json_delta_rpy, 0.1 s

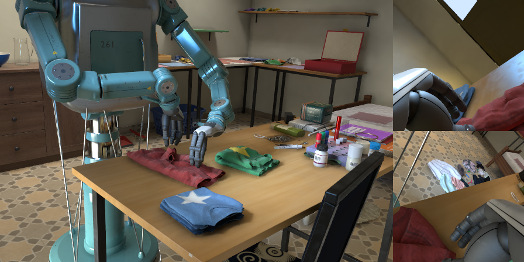R 341 69 60, 6 -14 -99, -38 91 -15, 28, tips 15 25 124, 21 68 125, 4 68 125. L 517 31 51, 24 -45 -86, -41 76 -51, 21, tips 15 -29 124, 21 -65 125, 4 -65 125. Base. Camera 1267 -648 440, -71 64 -28, 66 75 4

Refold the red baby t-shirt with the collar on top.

{"right": {"position": {"x": -1.1, "y": 0.3, "z": 1.2}, "rotation": {"roll": 0.4, "pitch": 0.4, "yaw": -0.1}, "grip": 0.31, "middle": {"middle_x": 0.0, "middle_y": 1.2, "middle_z": 0.1}}, "left": {"position": {"x": -0.5, "y": 0.6, "z": 2.5}, "grip": 0.23}}
